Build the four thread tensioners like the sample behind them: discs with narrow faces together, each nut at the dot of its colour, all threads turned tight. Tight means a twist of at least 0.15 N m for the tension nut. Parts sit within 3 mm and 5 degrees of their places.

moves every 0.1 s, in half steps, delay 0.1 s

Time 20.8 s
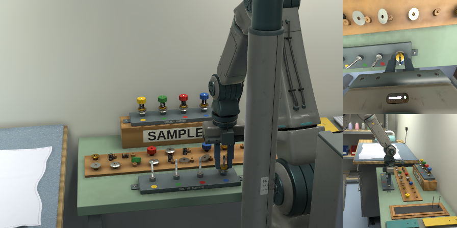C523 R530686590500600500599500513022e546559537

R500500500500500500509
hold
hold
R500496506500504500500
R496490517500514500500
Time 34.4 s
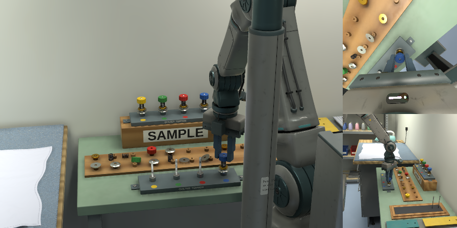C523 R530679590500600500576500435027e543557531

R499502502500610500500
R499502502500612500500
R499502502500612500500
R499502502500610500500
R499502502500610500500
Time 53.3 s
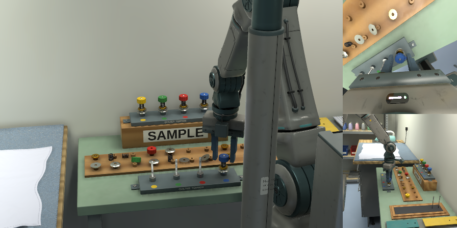C523 R530680590500600500597500477037e545557532

R500500500500392500500
R500500500500392500500
R500500500500392500500
R500500500500394500500
R500500500502394500500
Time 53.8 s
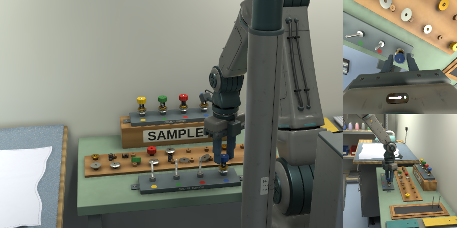C523 R530680590500600500571500571037e551557534

R500500500502392500500
R500500500500392500500
R500500500500394500500
R500500500500394500500
R500500498500392500500
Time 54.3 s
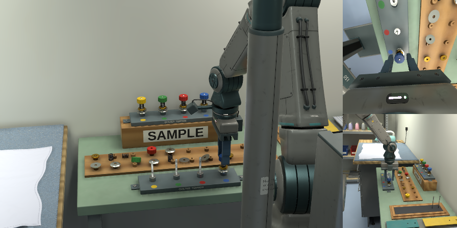C523 R530680590500600500478500598037e556557536

R500500500500392500500
R502498500500392500500
R500498500502392501500
R500500500502394501500
R500500500500396500500
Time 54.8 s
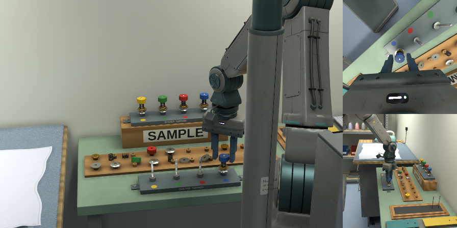C523 R530680590500600500405500532037e564559538

R500500500500428500500
R500500500500472500500
hold
hold
R500500500500500500463
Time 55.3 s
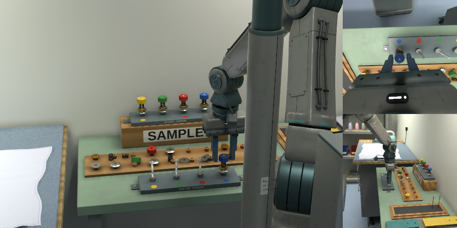C523 R530680590500600500402500481037e568560540

R500500500
hold
hold
R500500500500504500500
R500500500500538500500
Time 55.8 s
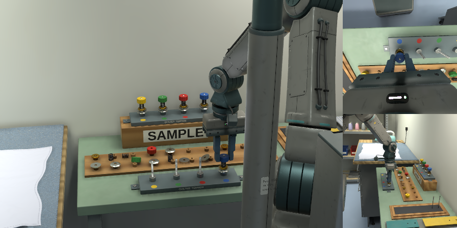C523 R530680590500600500402500481026e568560540

R500500500500582500500
R500500500500604500500
R500500500500608500500
R500500500498610500500
R500502500498610500500
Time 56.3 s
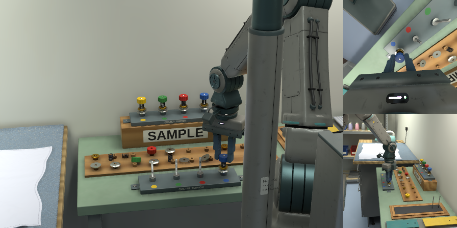C523 R530680590500600500419500558026e562558538

R498502500500610500500
R498502500500610500500
R498502500500610500500
R498502500498610500500
R500502500498610500500
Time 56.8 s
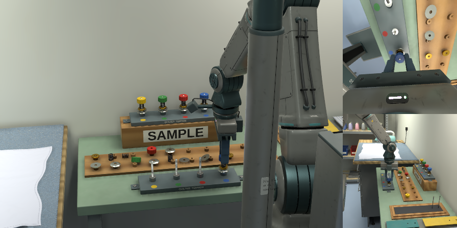C523 R530680590500600500509500600026e555557535

R500502500498610500500
R500502500500610500500
R500502500500608500500
R500502502498590500500
R500502502498566500500
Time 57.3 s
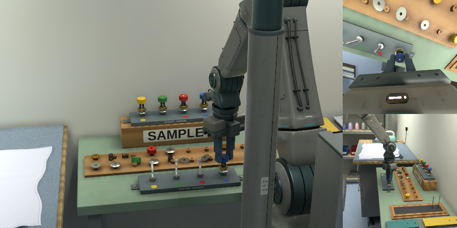C523 R530680590500600500589500545026e549557533

R500502502500554500500
R500502502500552500500
R500502502500550500500
R500502502500550500500
R500502502500550500500
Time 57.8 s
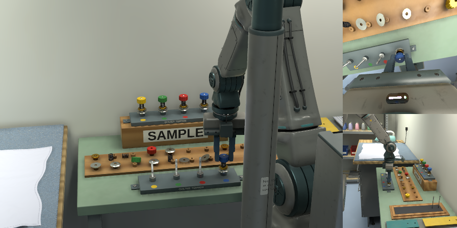C523 R530680590500600500600500496026e546557533

R500502502500550500500
R500502502500540500500
R500500500500482500500
hold
hold
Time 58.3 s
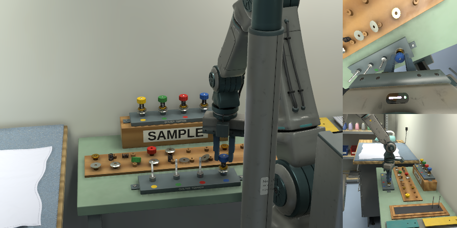C523 R530680590500600500598500479026e545557532

hold
hold
R500500500500498500517
hold
R500500500500500500500
hold
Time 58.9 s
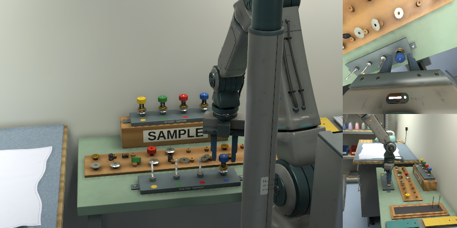C523 R530680590500600500598500481042e545557532

R501496510500498500500
R499488529500494500500
R486486551500490500500
R466490567500486500500
R445498574500484500500
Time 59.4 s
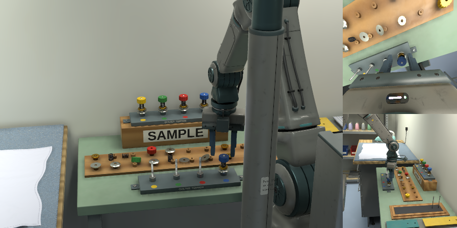C523 R529678596500600500599500485042e545558535

R429506570500482500500
R422512559500482500500
R419516554500484500500
R418520552502484501500
R418524552502484501500
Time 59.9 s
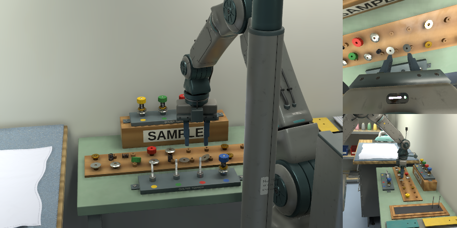C523 R510680614500600499600500501042e536568549

R429522547500486500500
R448516538500488500500
R469510524500492502500
R488502509
hold
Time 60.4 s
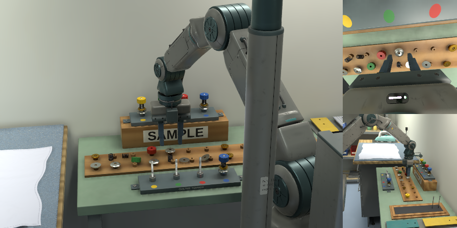C523 R494684625500600499599500513042e527580558

R500498500502500500500
hold
hold
R502512500
R502522501
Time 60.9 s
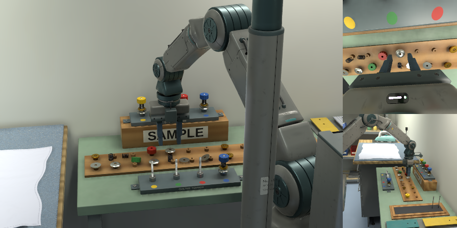C523 R493684625500600500599500513042e527580558

R502528501
R500526502
R500520500
R500512500
hold
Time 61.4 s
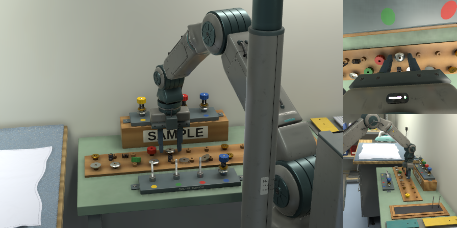C523 R494691625500600500599500513042e526583560

hold
R500500500500500500460
R500500500500500500460
R500500500500500500471
hold
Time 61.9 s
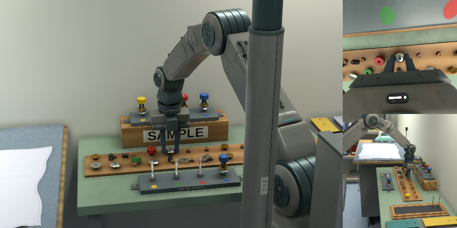C523 R494691625500600500599500513028e526583561

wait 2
R500484500
R501468496
R513456478
R524456457
R535456437
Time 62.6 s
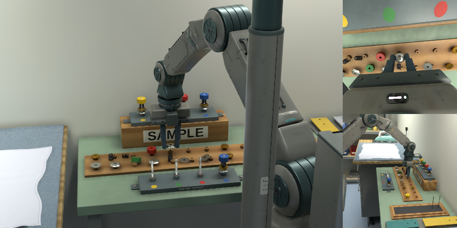C523 R495686623500600500599500513028e528579557

R541462426
R545470418
R546478416
R546486416
R545492418
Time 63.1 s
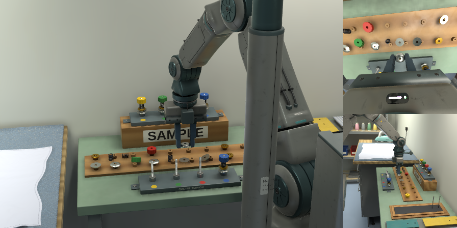C523 R506677603500600501599500513028e536563541

R536496433
R525498452
R512500476
R504502493
hold
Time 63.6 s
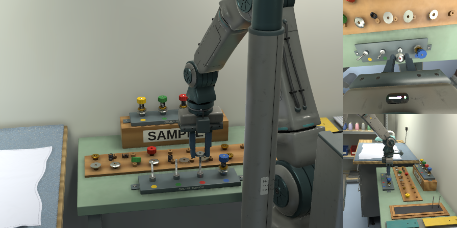C523 R514675588500600500599500513028e542557530

hold
R498504500
R499508502
R500514502
R500520500
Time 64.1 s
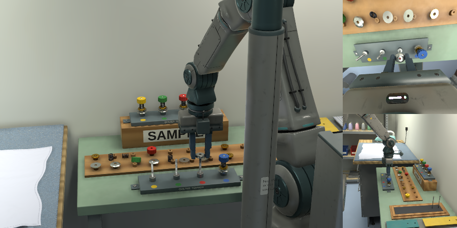C523 R514677588500600500599500513028e541557531

R500530500
R500536500
R502540500
R502538500
R500528500
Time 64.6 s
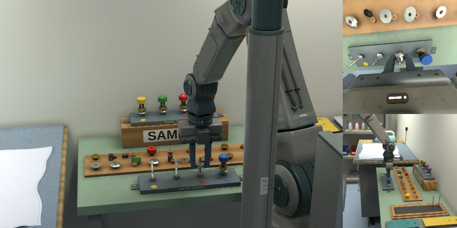C523 R514685588500600500599500513028e539560536

R500516500
hold
hold
hold
R500500500500500500514
hold
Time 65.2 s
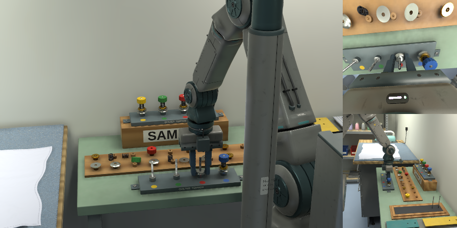C523 R514689588500600500599500513028e538562539

hold
hold
R499498502500504500500
R500496506500514500500
R500492515502522500500
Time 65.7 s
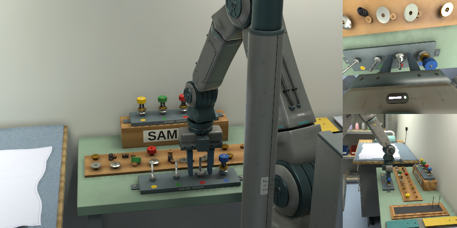C523 R514689588500600500599500511042e537562539

R499490521502530500500
R500488525502534500500
R500488525504534499500
R502488524504534501500
R503490526502534501500
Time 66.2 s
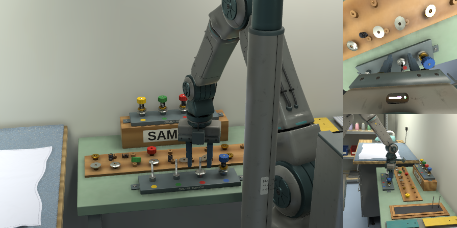C523 R514686594501600502598499482042e535562538

R505490528502536500500
R506492525502536500500
R505492526504534499500
R507494527504534499500
R509494527502534500500
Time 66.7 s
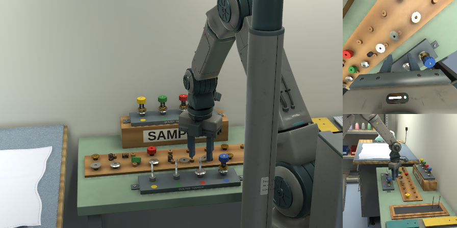C523 R515684601502600505587500450042e533563539

R510496524502534500500
R509498527504534499500
R509502527504534499500
R509504527502534501500
R510506524502534501500
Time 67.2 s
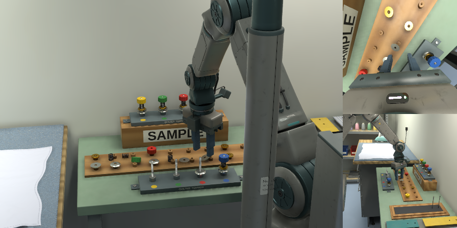C523 R517683609504600506566502425042e530565541

R510504522504532499500
R504506517502526500500
R502504510502516500500
hold
R500500500500502500500
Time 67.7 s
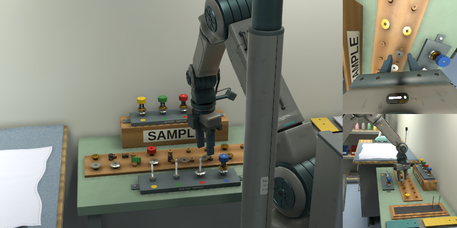C523 R519684613506600507548503412042e527568544

hold
hold
R500500500496506501500
R500500502490514501500
R500500506484522502500
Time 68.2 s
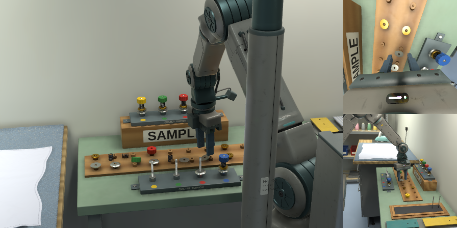C523 R519684613506600504544501410042e526569544

R498500509482526503500
R500500506484522502500
R501500504488518503500
R500500502494510501500
hold
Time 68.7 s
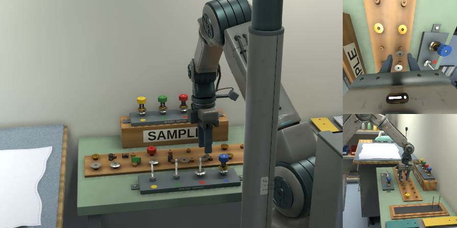C523 R519685615503599490526490404042e526574550

hold
hold
R500512498498502500500
R499522496496504499500
R501526496496504499500
R501524496
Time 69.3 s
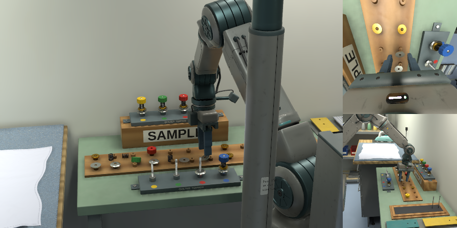C523 R519687614503599488524488404042e525575552

R501518498498502500500
R500512498
hold
hold
R500500500500500500460
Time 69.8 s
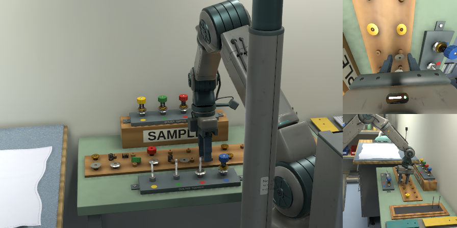C523 R519691614503599486523486404042e524577554

R500500500500500500460
R500500500500500500472
hold
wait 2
R498484500
R494470500500496500500
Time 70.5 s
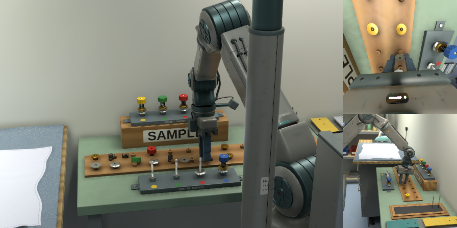C523 R519691614503599486523486404028e524577554

R493470498497486505500
R496478493494474508500
R498478490490468511500
R497476486490466511500
R496476485490464511500
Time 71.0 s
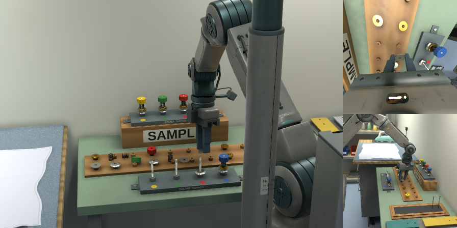C523 R517683612500598482542484411028e528574552

R497478482490464511500
R497480480492466510500
R496482478492466510500
R498482476490464511500
R498484476490464511500
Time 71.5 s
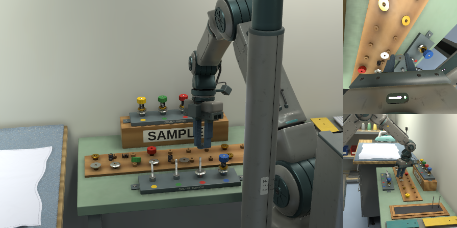C523 R516678607498596474571483432028e533572552

R497486474490466511500
R495488472490466511500
R495490472490466509500
R497490474492466508500
R497492472490466511500
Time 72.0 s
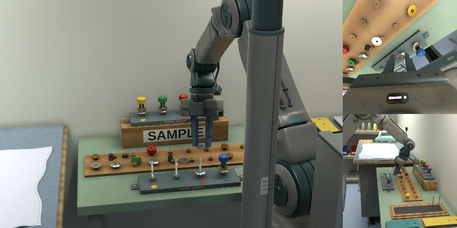C523 R515675600499594465591486460028e536570551

R497494472490464511500
R497498472490464511500
R495500472490466511500
R497500472490466511500
R497502474492466510500
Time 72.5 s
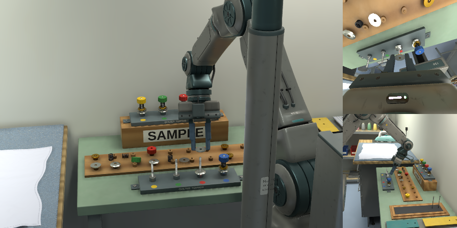C523 R514674592502590457600494493028e537569550

R496502478494472508500
R498502484493478506500
R500502492497488503500
hold
R500498500500500502500
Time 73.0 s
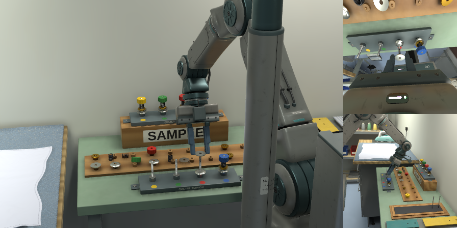C523 R514674588506588453599500513028e537569551

hold
R500500500500500500500
R500502500
R500506500
R500508500
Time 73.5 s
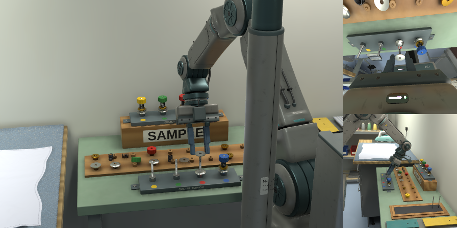C523 R514674588506588454599500513028e537569551

R500510500
R500510500
R500508500
hold
hold
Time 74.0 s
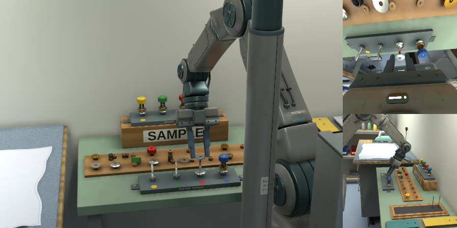C523 R514677588506588453599500513028e537570552

hold
R502516500
R502534500
R500540502
R500536502
R500526500
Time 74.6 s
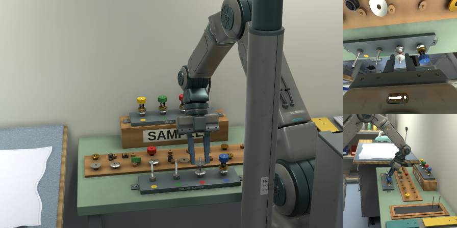C523 R514683588506588453599500513028e536573554

R500514500
R500506500
hold
hold
R502500500500500500510
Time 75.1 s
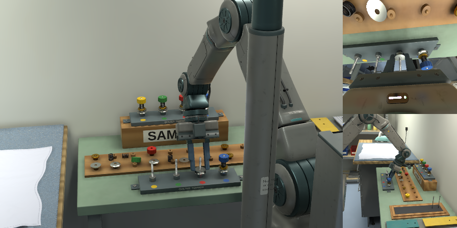C523 R514686588506588454599500513028e535575556

hold
hold
hold
R499498502502500500500
R500492516508500500500
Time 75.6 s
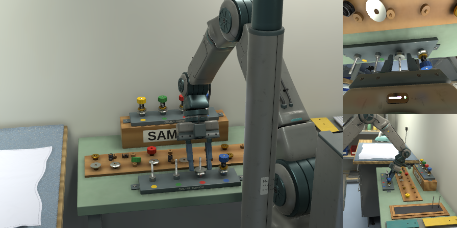C523 R514686588506588454599500513038e535575556

R505486534515500502500
R520482555522500505500
R536480567528500505500
R552486567530500505500
R561492561532500502500
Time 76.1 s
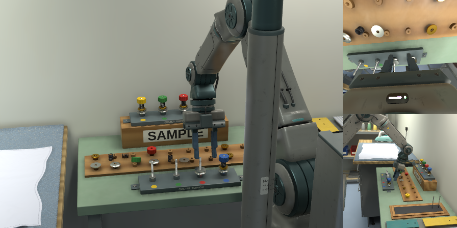C523 R519682601503596471599500513038e538571553

R566500557532500502500
R563506554530500505500
R551510545526500504500
R535508532519500503500
R517504516511500501500
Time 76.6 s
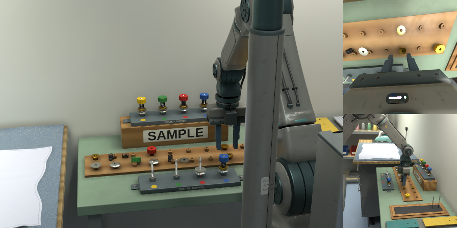C523 R535683614500600497599500513038e546568551

hold
R500500500
hold
R500502500
R500512500
R500522500
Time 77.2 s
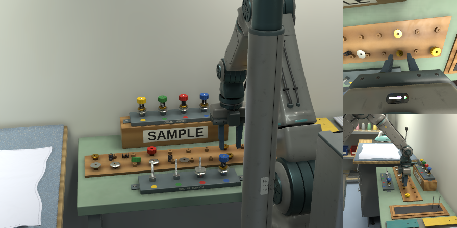C523 R537684616500600500599500513038e547567551

R500526500
R500524498
R500518498
R500510500
R500504500
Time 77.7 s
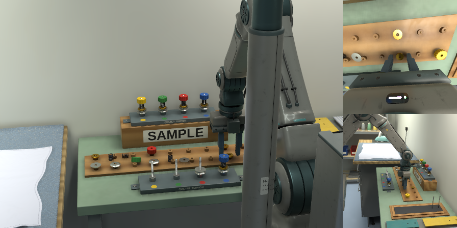C523 R536690616500600500599500513038e546570554

hold
R500500500500500500462
hold
hold
hold
hold
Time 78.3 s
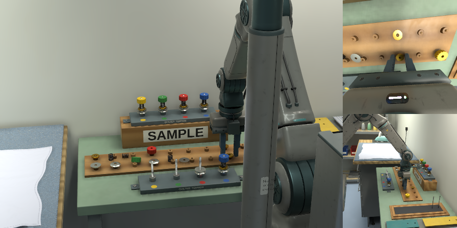C523 R536690616500600500599500513022e546570554

hold
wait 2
R500484500
R497468497
R484454479
R466448457
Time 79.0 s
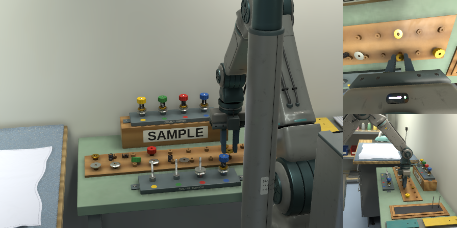C523 R536686615500600500599500513022e547568552

R449450439
R439460425
R435472417
R436482419
R446492433
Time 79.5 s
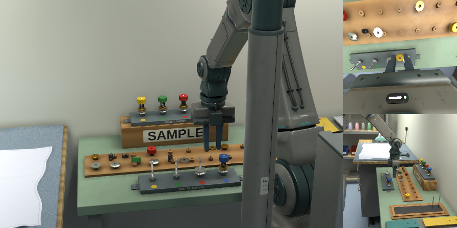C523 R521675596500600500599500513022e543559536

R461498452
R481500476
R494500493
hold
hold
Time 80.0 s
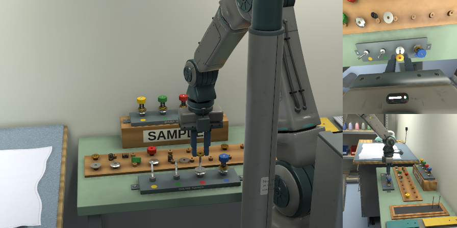C523 R514675588500600500599500513022e541556530

R502504500
R500510500
R500516500
R500520500
R500524500
